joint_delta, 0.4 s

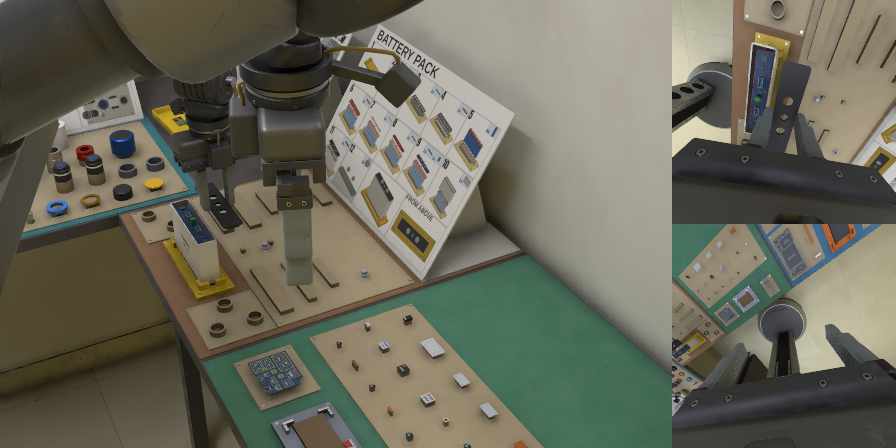R joints 120 18 -95 131 -74 24 -154, 372 -107 458, 0 0 -100, 0 -100 0, 110. L joints 51 81 -94 117 -52 -23 49, 274 492 122, 0 0 -100, 93 36 0, 30. Torso joints 920. Base. Camera 350 -723 868, 8 83 -55, 99 -10 -1

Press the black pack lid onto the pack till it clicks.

L470522487533538473492492 B500500500
